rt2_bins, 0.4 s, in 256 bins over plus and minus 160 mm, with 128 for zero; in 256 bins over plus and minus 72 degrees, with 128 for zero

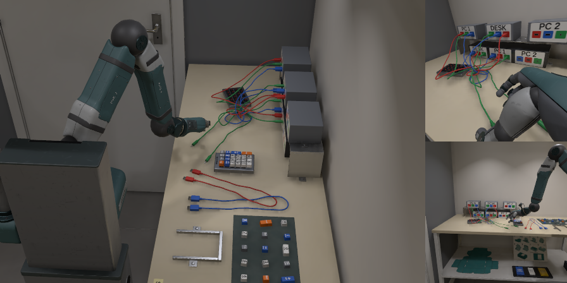R 507 -269 80, 71 14 -69, 20 -98 1, 43, tips 16 6 121, 15 86 120, 7 43 74. Base. Camera -1041 -427 1184, 80 5 -60, 6 -100 0

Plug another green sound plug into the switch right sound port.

0 129 137 94 128 128 129 189 129 135 121 129 122 124 128 128 128 128 128 128
